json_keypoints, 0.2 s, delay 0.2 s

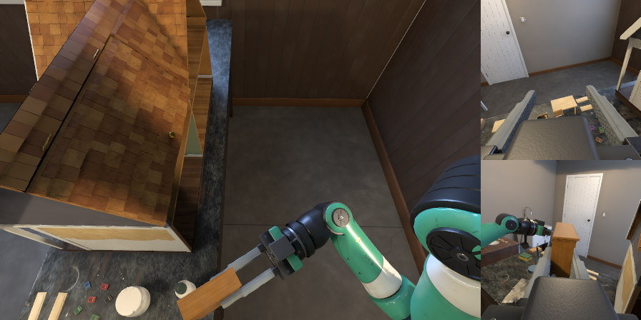R 252 -85 378, 71 71 0, 71 -71 0, 26. L 509 200 310, 96 0 -26, 0 -100 0, 80. Base. Camera 217 -67 832, 13 -52 -85, -97 -25 0
{"right": {"points": [167.7, -170.3, 377.9, 236.1, -69.1, 378.1, 268.8, -101.6, 378.3]}, "left": {"points": [393.3, 199.8, 342.1, 508.9, 149.6, 310.2, 509.1, 249.6, 310.4]}, "base": [0.0, 0.0, 0.000]}

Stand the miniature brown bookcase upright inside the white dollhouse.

{"right": {"points": [167.8, -170.3, 378.0, 245.5, -78.3, 378.3, 259.7, -92.4, 378.4]}, "left": {"points": [393.3, 199.6, 342.0, 509.0, 149.6, 310.2, 509.1, 249.6, 310.5]}, "base": [-39.7, -57.8, 0.077]}
